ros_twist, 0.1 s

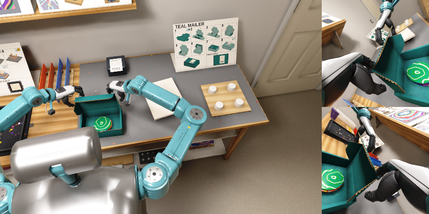R 596 -98 981, 17 20 -96, 62 73 26, 52, tips 15 14 124, 21 80 125, 4 80 125. L 596 99 981, 17 -20 -96, -62 74 -26, 52, tips 15 -14 125, 21 -80 126, 4 -80 125. Base. Camera -142 -230 1887, 57 -8 -82, -14 -99 0

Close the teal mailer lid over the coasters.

right_twist: {linear: {x: -0.017, y: 0.071, z: -0.020}, angular: {x: 0.00, y: 0.00, z: 0.09}}
right_gripper: {position: 0.052}
right_thumb: {thumb_x: 0.000, thumb_y: 0.000, thumb_z: 0.000}
right_index: {index_x: 0.000, index_y: 0.000, index_z: 0.000}
right_middle: {middle_x: 0.000, middle_y: 0.000, middle_z: 0.000}
left_twist: {linear: {x: -0.006, y: -0.064, z: -0.021}, angular: {x: 0.06, y: 0.06, z: -0.09}}
left_gripper: {position: 0.052}
left_thumb: {thumb_x: 0.000, thumb_y: 0.000, thumb_z: 0.000}
left_index: {index_x: 0.000, index_y: 0.000, index_z: 0.000}
left_middle: {middle_x: 0.000, middle_y: 0.000, middle_z: 0.000}
cmd_vel: {linear: {x: 0.000, y: 0.000}, angular: {z: 0.00}}
